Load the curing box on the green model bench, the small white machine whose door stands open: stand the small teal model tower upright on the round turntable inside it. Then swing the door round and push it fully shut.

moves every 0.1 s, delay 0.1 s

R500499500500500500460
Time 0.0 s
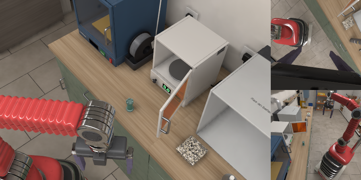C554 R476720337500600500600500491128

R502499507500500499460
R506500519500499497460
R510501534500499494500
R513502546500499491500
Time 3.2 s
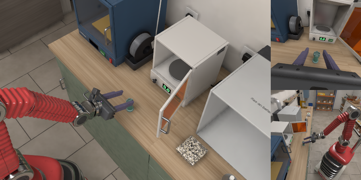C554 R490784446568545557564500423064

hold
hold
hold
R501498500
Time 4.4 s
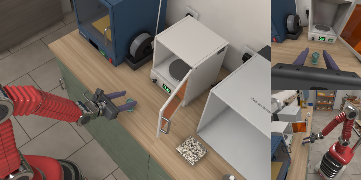C554 R494788448569545557564500423064

R506527503
R504525502
R502519502
R501512501
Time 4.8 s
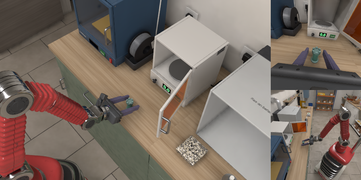C554 R496799449569545556563500423064

R501505500
hold
R500499500
hold
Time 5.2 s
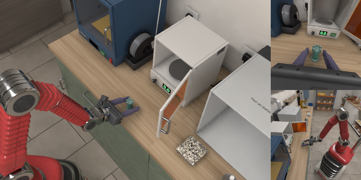C554 R497802449569545556563500423064

R500499500500500500460
R500499500500500500460
R500499500500500500460
hold
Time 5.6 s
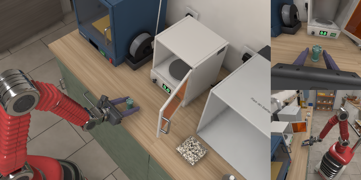C554 R497802449569545556563500423055

R500499500500500500460
R500499500500500500460
R500499500500500500464
hold
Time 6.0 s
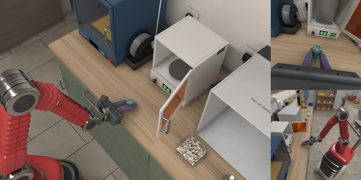C554 R497802449569545556563500423026

hold
hold
R500497499
R500487500
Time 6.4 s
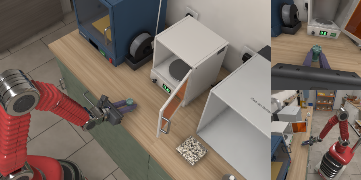C554 R497802449569545556563500423025

R503474501
R511462504500501501500
R521456508
R531458514500502500500
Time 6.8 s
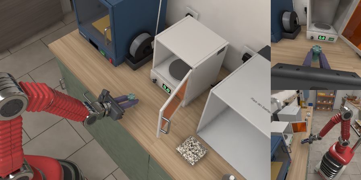C554 R501788451569546556563500422025

R539465518
R544473523500502500500
R545479526
R541486526
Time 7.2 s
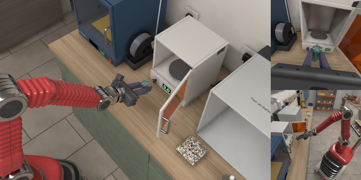C554 R516777459570546554561500421025

R535492523
R523496516
R513498509
hold
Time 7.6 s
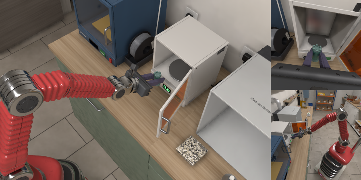C554 R529774467571546554561500421025

R501499501
hold
hold
R510499506
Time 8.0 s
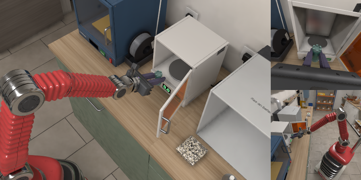C554 R529775468571546554561500421025

R521499513
R534500521500501500500
R542500526
R546500529
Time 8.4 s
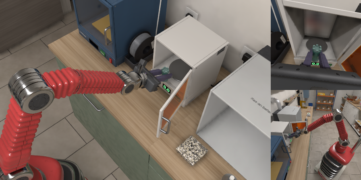C554 R540775474571546553560500420025

R546500529
R543502527
R537506523
R523508515501501499500
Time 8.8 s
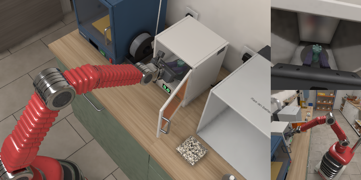C554 R558776486571546553560500420025

R510509507
R502505501
hold
hold
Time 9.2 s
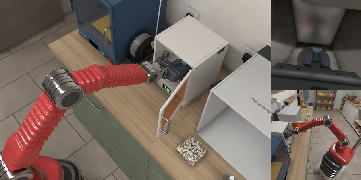C554 R563779489572545553559500419025

R500499500
R500499500500500500527
hold
hold
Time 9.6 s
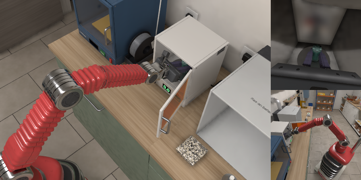C554 R563780489572545553559500419025

hold
hold
hold
hold
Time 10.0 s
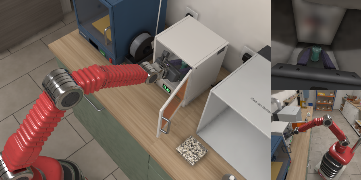C554 R563780489572545553559500420052

hold
R499499499
R491498493
R482496486
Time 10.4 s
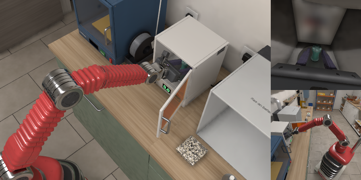C554 R562780489572545553559500419052

R471493478
R463491473
R459485470
R460483471
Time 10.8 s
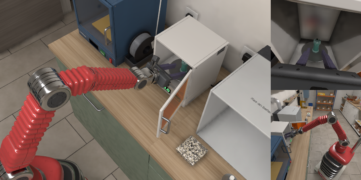C554 R549777479572545553559500419052

R465483474
R472486479
R481490486
R489494492
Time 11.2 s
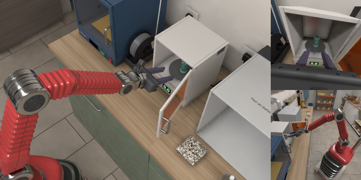C554 R536771469572545553559500419052

hold
R499498499
hold
hold
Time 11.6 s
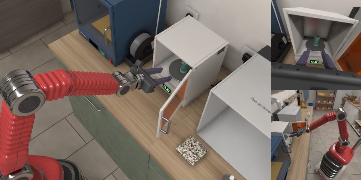C554 R534770468572545553559500419052

R498488495498500503500
R495475490496501505500
R493460484494502508500
R490454482492502511500
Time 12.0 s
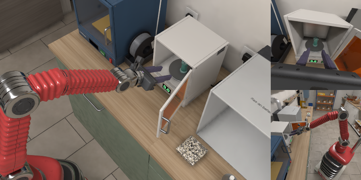C554 R533763465570550551559500419052

R490448477492502512500
R492449474492503512500
R496452468492504512500
R501457461492505511500
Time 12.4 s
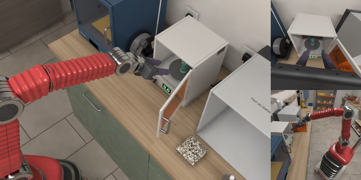C554 R529743456562566542556500417052

R508466453494507510500
R514475448495509508500
R519484445496510506500
R522491444497510505500
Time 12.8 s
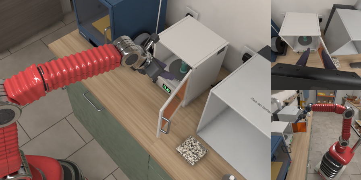C554 R532730436556577530547500412052

R524496443498511504500
R525499444498511503500
R524504446498510502500
R521511451499509502500
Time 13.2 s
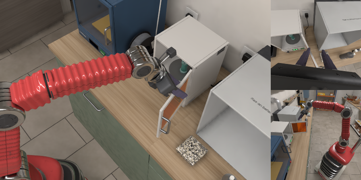C554 R543729410556581519532500405052

R510524469499506502500
R498533490
R483525508499499500500
R471510518500496499500
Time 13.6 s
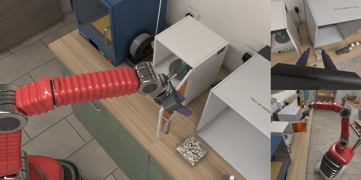C554 R545739402555582516528500404052

R461501526500494500500
R456500531500492500500
R456500537500491501500
R460499543500489501500
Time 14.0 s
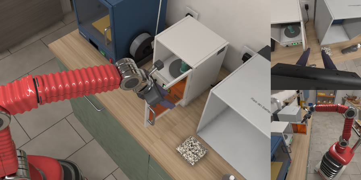C554 R528740414554582521536500407052

R467499549500488501500
R474499553500487500500
R483500556500487501500
R491499558501488501500
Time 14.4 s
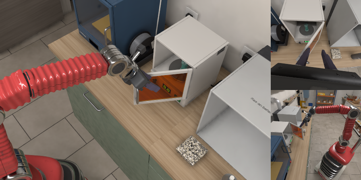C554 R515740438549582530553499415052

R500499559501490501500
R508499558501492500500
R516499554501495500500
R520498548501497500500
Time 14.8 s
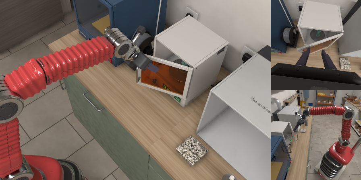C554 R518740461545582535562500422052

R522498540501498500500
R521499532
R518499522
R512499515
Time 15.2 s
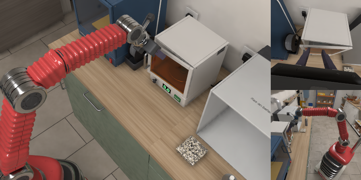C554 R526741475544583536564500423052

R506498507
R502498502
hold
hold
